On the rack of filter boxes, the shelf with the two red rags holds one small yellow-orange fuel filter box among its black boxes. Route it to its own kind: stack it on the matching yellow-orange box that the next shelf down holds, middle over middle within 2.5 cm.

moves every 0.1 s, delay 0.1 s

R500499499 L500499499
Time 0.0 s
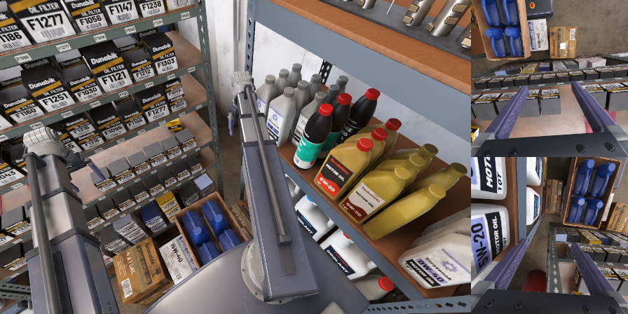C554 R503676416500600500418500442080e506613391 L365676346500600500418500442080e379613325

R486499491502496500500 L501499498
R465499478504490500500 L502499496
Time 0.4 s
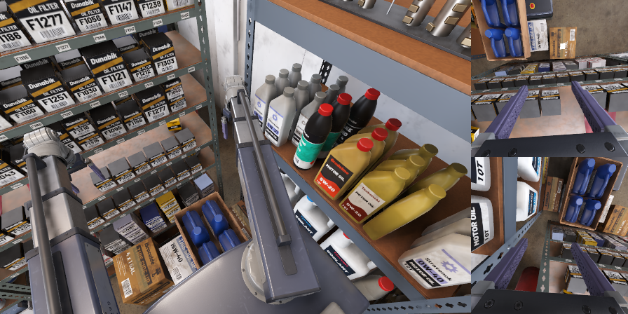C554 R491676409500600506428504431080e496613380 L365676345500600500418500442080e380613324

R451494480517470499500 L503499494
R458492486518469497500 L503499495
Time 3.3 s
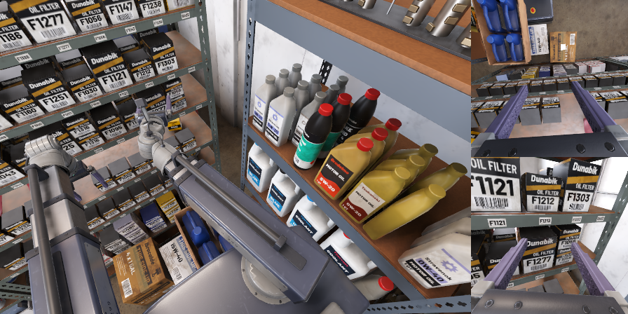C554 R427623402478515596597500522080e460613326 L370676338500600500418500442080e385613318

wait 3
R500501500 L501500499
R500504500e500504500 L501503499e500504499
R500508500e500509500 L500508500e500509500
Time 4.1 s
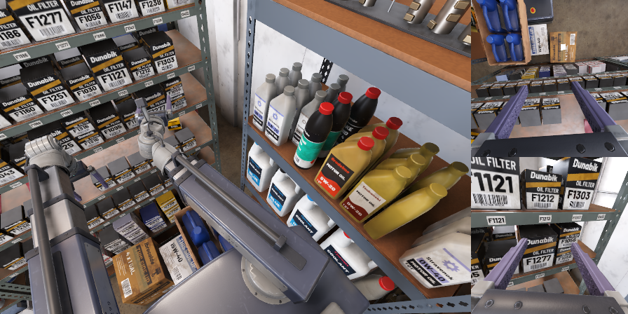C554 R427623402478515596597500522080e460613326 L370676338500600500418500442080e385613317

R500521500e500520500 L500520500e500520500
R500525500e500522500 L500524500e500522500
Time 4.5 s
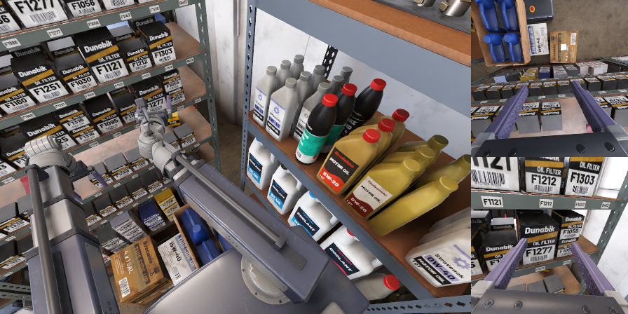C554 R427623402478516596597500522080e460615326 L370676338500600500418500442080e385615317

R501526499e500522500 L501529500e500522500
R500524500e500522500 L501528499e500522500
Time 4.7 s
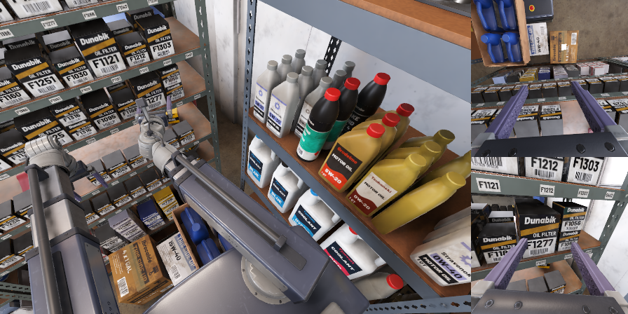C554 R427624402478517596597500522080e460613326 L370676338500600500418500442080e385613317

R500523500e500523500 L500528500e500523500
R500525500e500522500 L500529500e500522500
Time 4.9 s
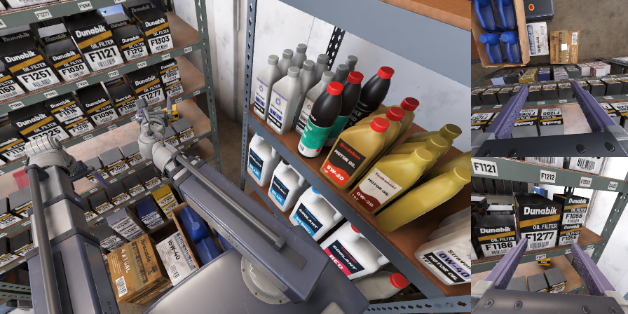C554 R427624402478517596597500522080e460613326 L371676338500600500418500442080e385613317

R500525500e500523500 L500529500e500523500
R500524500e500522500 L500528500e500522500
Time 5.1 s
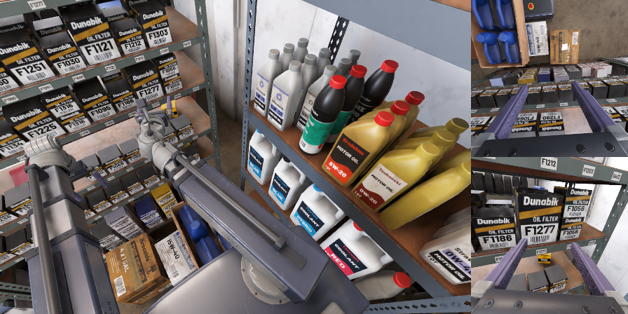C554 R427624402478517596597500522080e460613326 L370676338500600500418500442080e385613317

R501524500e501522500 L500529500e500522500
R501525499e501522500 L500529500e500522500
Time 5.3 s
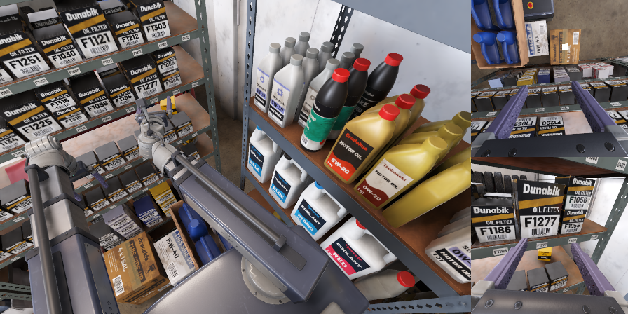C554 R427624402478517596597500522080e460613326 L370676338500600500418500442080e385613317

R500525499e500522500 L501529499e500522499
R500525500e500523500 L501529499e500523500
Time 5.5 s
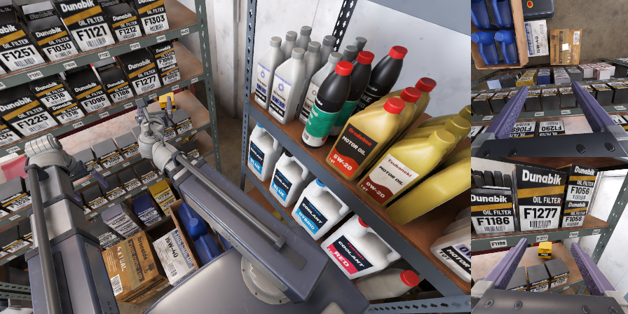C554 R427624402478517596597500522080e460613326 L370676338500600500418500442080e385613317

R500524500e500523501 L500529500e500523500
R500524500e500523500 L500528500e500523500
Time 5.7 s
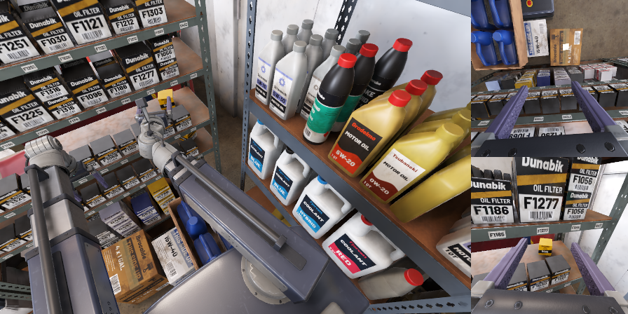C554 R427624402478517596597500522080e460613326 L371676338500600500418500442080e385613317

R500524500e500523500 L500528500e500523500
R501524500e501522500 L500528500e500522500
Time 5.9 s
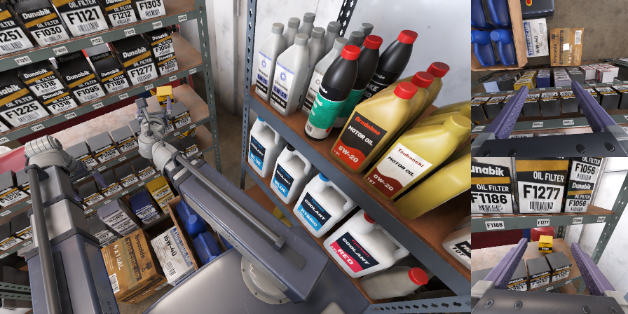C554 R427624402478517596597500522080e460613326 L370676338500600500418500442080e385613317

R501525500e501522500 L500528500e500522500
R500525500e500522500 L501528500e500522500
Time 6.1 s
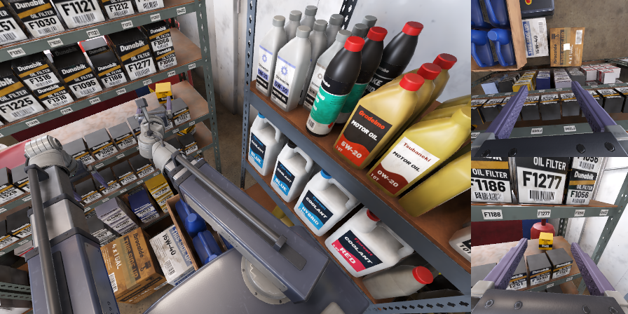C554 R427624402478517596597500522080e460613326 L370676338500600500418500442080e385613317

R500524500e500522500 L501529500e500522500
R500524499e500523500 L500528500e500523500
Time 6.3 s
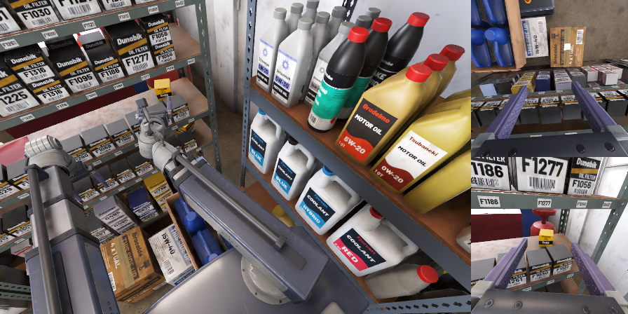C554 R427624402478517596597500522080e460615326 L370676338500600500418500442080e385615317

R500524499e501522500 L500528500e500522500
R500523500e500522500 L500527500e500522500
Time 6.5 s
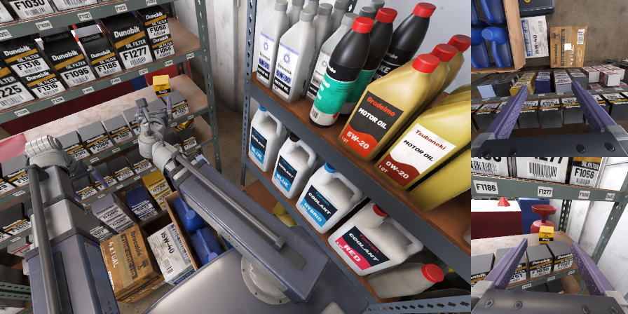C554 R427624402478517596597500522080e460615326 L370676338500600500418500442080e385615317

R500521500e501522500 L500525500e500522500
R501517500e501522500 L500521500e500522500
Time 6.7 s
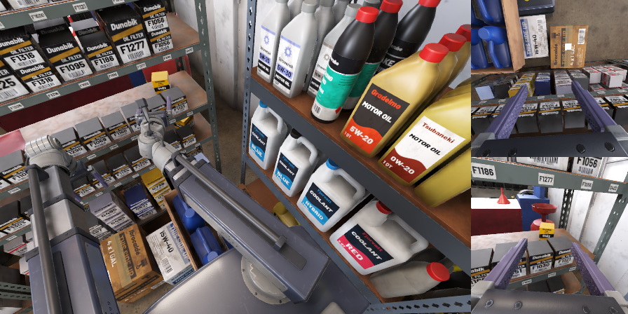C554 R427624402478516596597500522080e460615326 L370676338500600500418500442080e385615318

R501513500e501516500 L500515499e500516500
R500507500e500509500 L500508499e500509499
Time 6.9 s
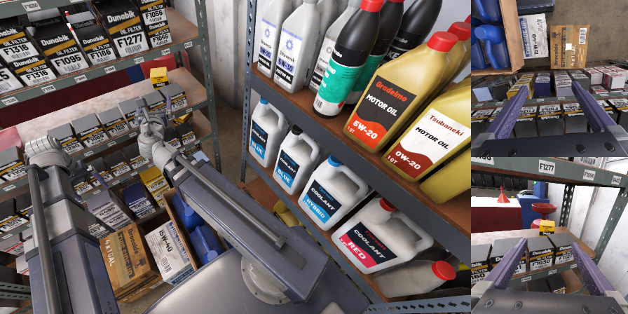C554 R427623402478515596597500522080e460614326 L370676338500600500418500442080e385614317

R500502500
hold
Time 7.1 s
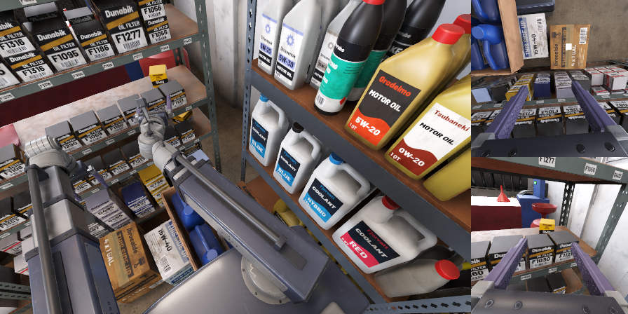C554 R427623402478515596597500522080e460613326 L370676338500600500418500442080e385613317

hold
hold
R495498513502499492500
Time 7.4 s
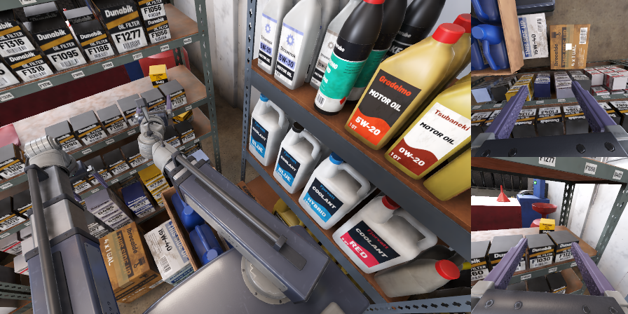C554 R427623402478515596597500522080e460613326 L370676338500600500418500442080e385613317

R490496527505498485500
R488496535506497482500
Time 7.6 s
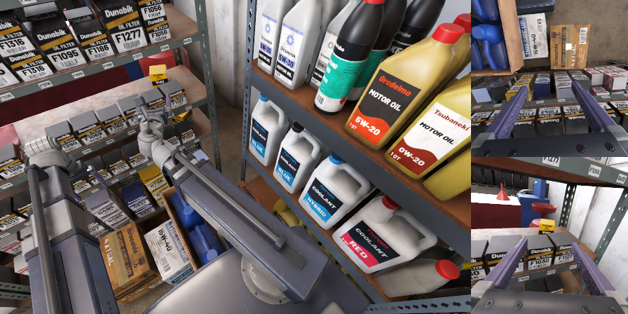C554 R426623406478514597597492523080e459613328 L370676338500600500418500442080e385613318

R488496534506497481500
R488495535506497481500 L501499500
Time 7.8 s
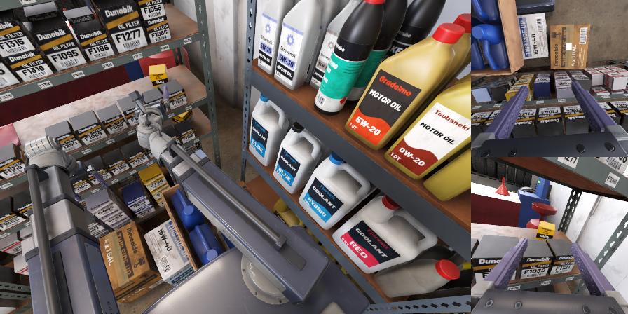C554 R423622414478513597594478525080e456613334 L370676338500600500418500442080e385613317

R487495535506498482500
R486495539506498481500
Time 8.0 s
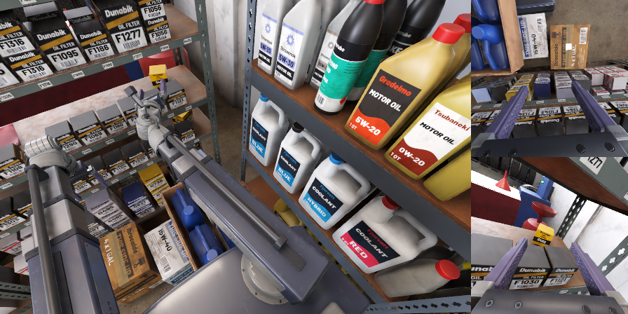C554 R420621421478512597590464525080e453613341 L370676338500600500418500442080e385613317

R485496542506498482500
R485497544505498484500
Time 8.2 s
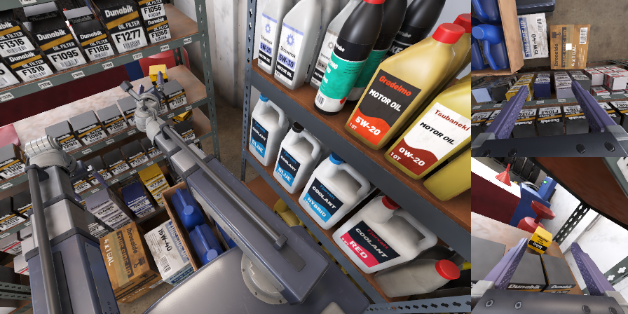C554 R416620432478511597582448524080e447613353 L371676338500600500418500442080e385613317

R486498543504498487500
R487499541502499492500
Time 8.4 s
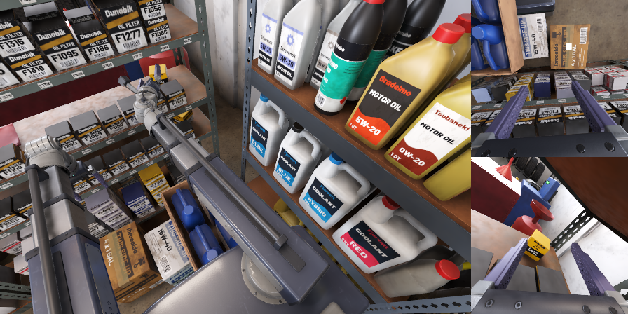C554 R413620441478510597576439524080e443613362 L371676338500600500418500442080e385613317

R489500537500500497500
R490502535498500501500
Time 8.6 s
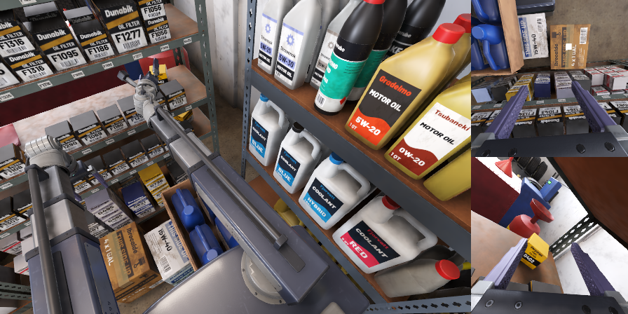C554 R411620448478510597574437523080e442613366 L370676338500600500418500442080e385613317

R491504534497500504500
R491507533495501507500
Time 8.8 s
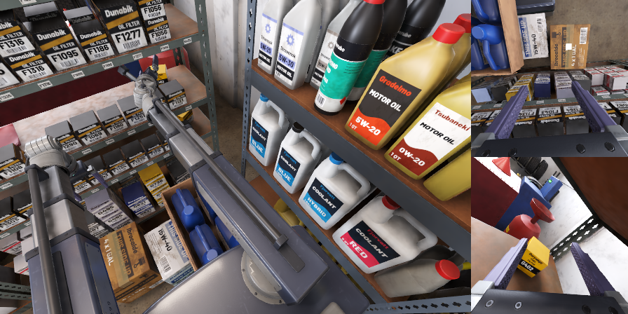C554 R409621455478512597575438525080e439613374 L371676338500600500418500442080e385613317

R492509531493502510500
R495512529491502513500
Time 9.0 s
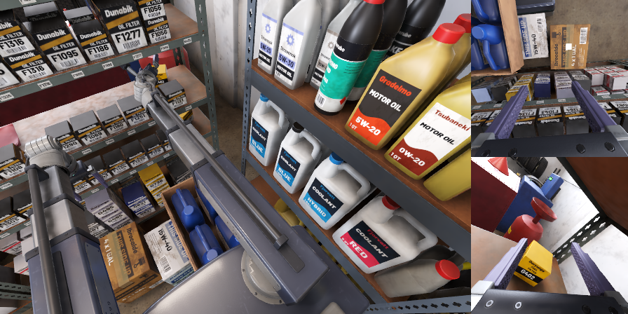C554 R407623462478515596579444526080e436613381 L370676338500600500418500442080e385613317

R497513525490503515500
R499512521490503516500
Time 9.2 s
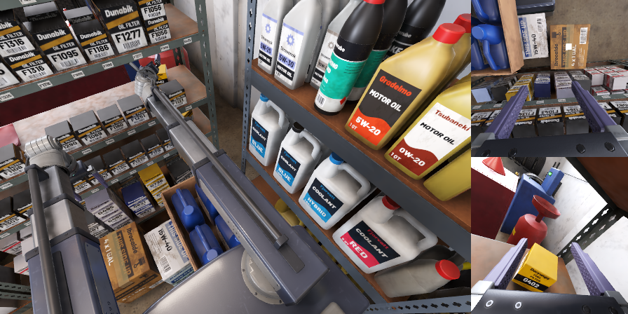C554 R405626470478520595586457529080e434613390 L370676338500600500418500442080e385613317

R500511518491504516500
R502510516491504517500
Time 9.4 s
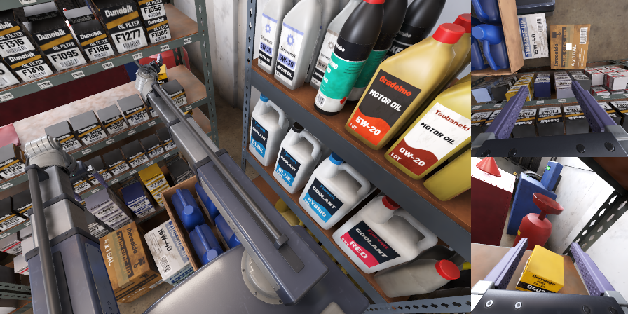C554 R405628473478523595590466529080e434613392 L371676338500600500418500442080e385613317

R503509515491504518500
R505509513491505517500
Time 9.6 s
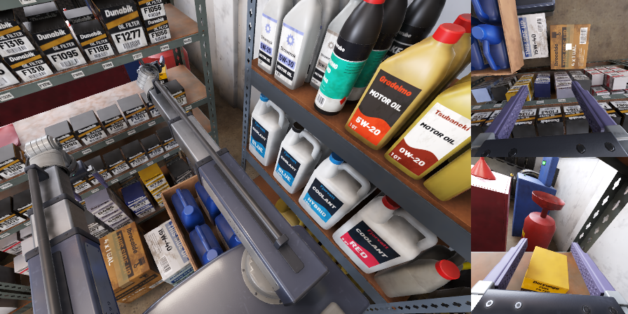C554 R406631477478527594594480528080e434613397 L371676338500600500418500442080e385613317

R505508512492505515500
R504504507495503510500
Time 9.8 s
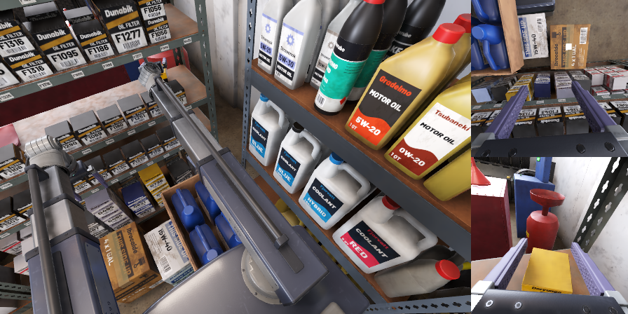C554 R406633479478530593597494525080e434613400 L370676338500600500418500442080e385613317

R502501502
hold
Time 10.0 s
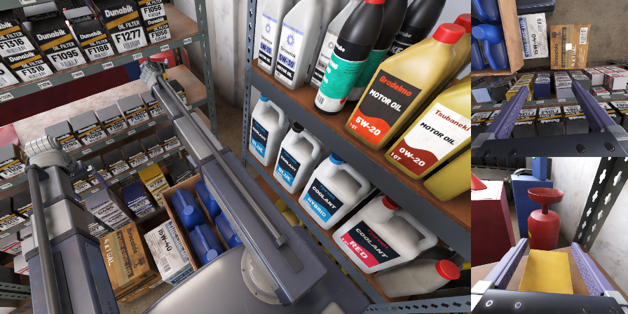C554 R407634481477532592597501524080e435613402 L370676338500600500418500442080e385613317

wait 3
R499498499
hold
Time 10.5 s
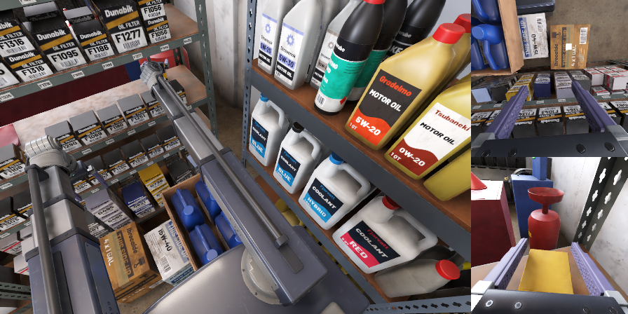C554 R407634481477532592597500524080e435613402 L370676338500600500418500442080e385613317

hold
R501499499
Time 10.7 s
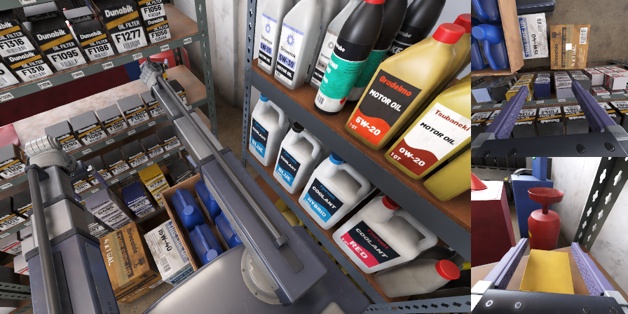C554 R407634481477532592597500524080e435613402 L370676338500600500418500442080e385613317

hold
R501500499
R502508498496501499500
R503516497492502498500
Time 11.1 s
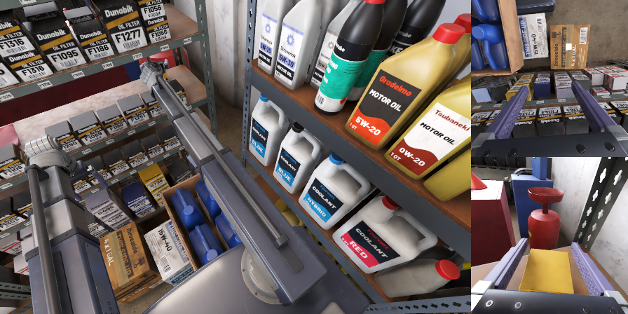C554 R407635480478534591597500523080e435613402 L370676338500600500418500442080e385613317

R502517496491502497500
R501514497493501498500
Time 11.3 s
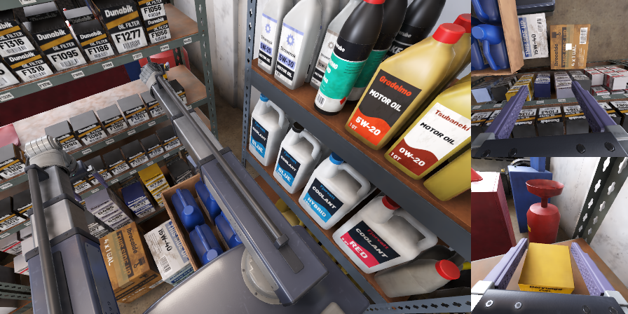C554 R408638480480539590598500522080e435613403 L370676338500600500418500442080e385613317

R500508498495500499500
hold
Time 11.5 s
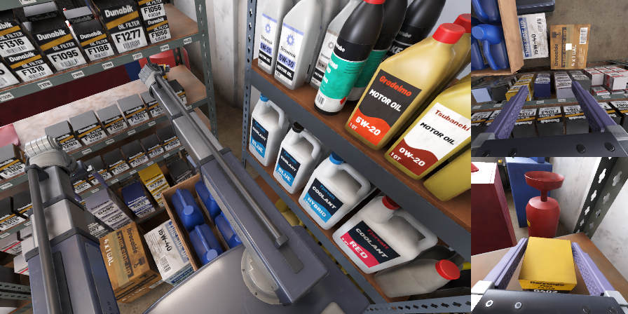C554 R408641479481543588598500522080e434613403 L371676338500600500418500442080e385613317

hold
R501499499500500500482
hold
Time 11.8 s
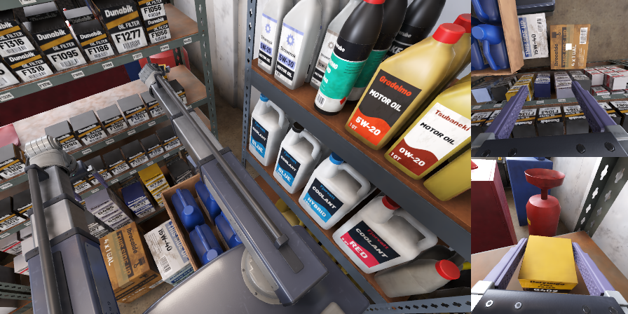C554 R408641479481544588598500522080e434613404 L370676338500600500418500442080e385613317

hold
hold
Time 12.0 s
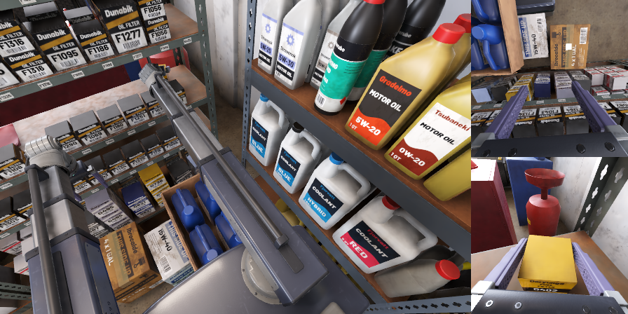C554 R408641479481544588598500522075e434613404 L370676338500600500418500442080e385613317

hold
hold
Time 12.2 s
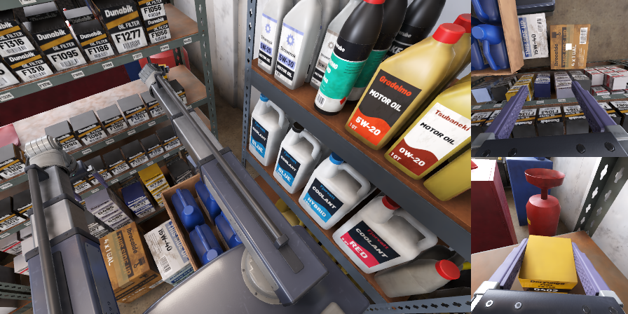C554 R408641479481544588598500522072e434613404 L370676338500600500418500442080e385613317

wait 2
R500490499505499499500
R500481499510497496500
R501479496512495492500
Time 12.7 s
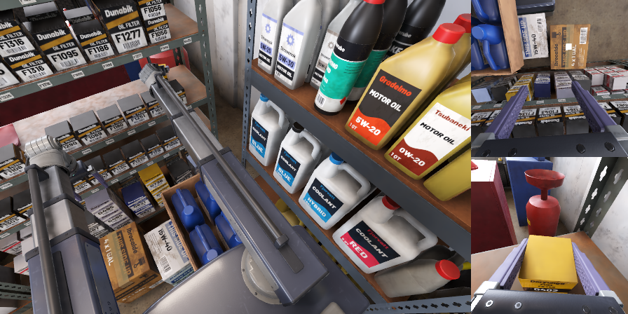C554 R408640479480542588597499522072e434613403 L371676338500600500418500442080e385613317

R502482494511495488500
R502483493511495486500
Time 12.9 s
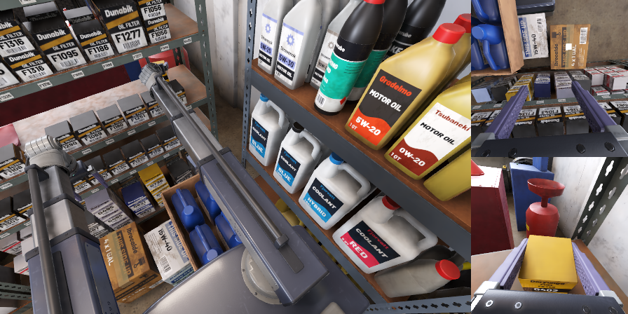C554 R408636479479536591596491525072e435613401 L371676338500600500418500442080e385613317

R502484493510495485500
R504484492510495485500
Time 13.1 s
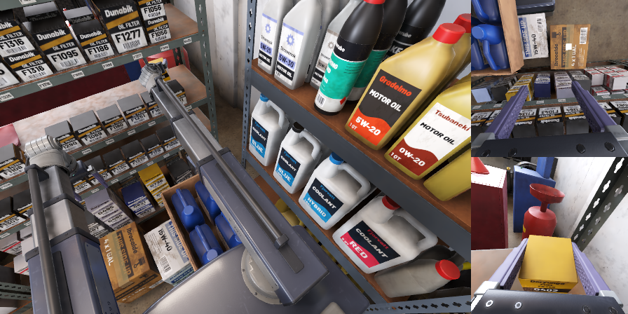C554 R408633477479531593594479528072e435613399 L371676338500600500418500442080e385613317

R504483490510496485500
R505483488511496485500
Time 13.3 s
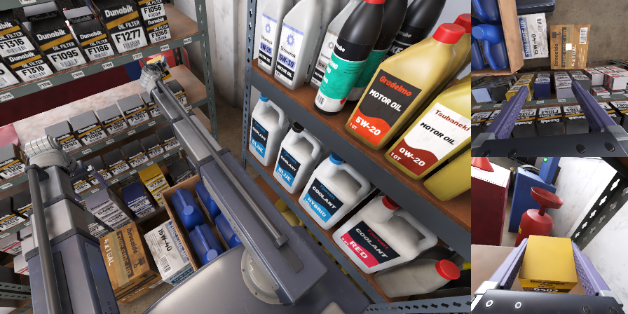C554 R409629475479525595589464529072e437613395 L371676338500600500418500442080e385613317

R505483487511496485500
R507482486511496486500
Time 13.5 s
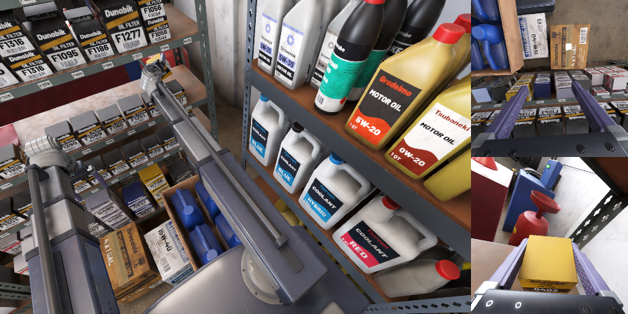C554 R410627474479521596585455528072e437613393 L371676338500600500418500442080e385613317

R508481483511497486500
R510480479512497486500
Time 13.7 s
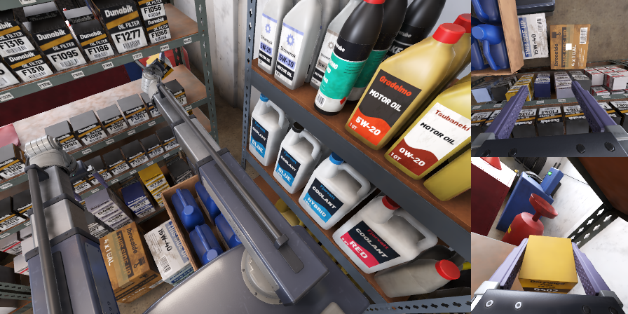C554 R411623471478516596578444527072e439613390 L371676338500600500418500442080e385613317

R511479475512497487500
R513480473511497490500
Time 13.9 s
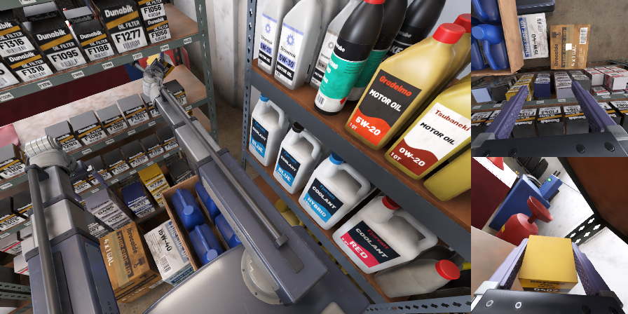C554 R413620467477509597571434523072e442613385 L371676338500600500418500442080e385613317

R514482471510497493500
R516485469508497496500
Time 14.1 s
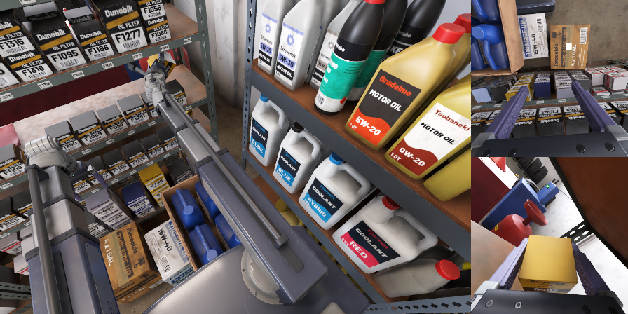C554 R416616461476503597565426519072e446613380 L370676338500600500418500442080e385613317

R517488467505496499500
R518491463503496503500
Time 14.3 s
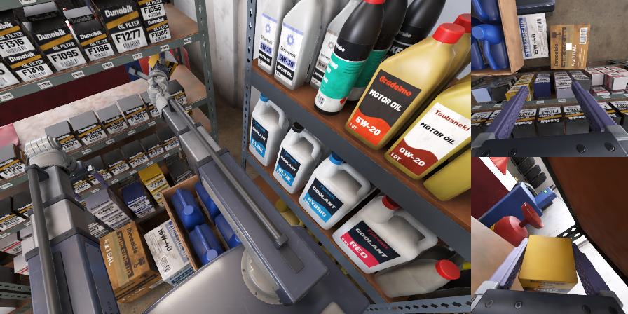C554 R420612453473498596562423516072e453613370 L370676338500600500418500442080e385613317

R519494459501496505500
R517497458498496507500
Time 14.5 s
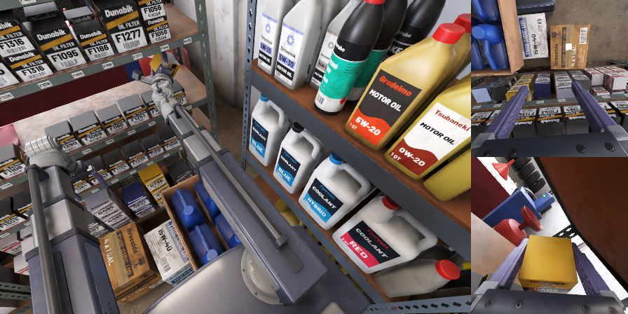C554 R423611447470496595563424516072e456613367 L370676338500600500418500442080e385613317

R516500459496495510500
R512504462493495512500
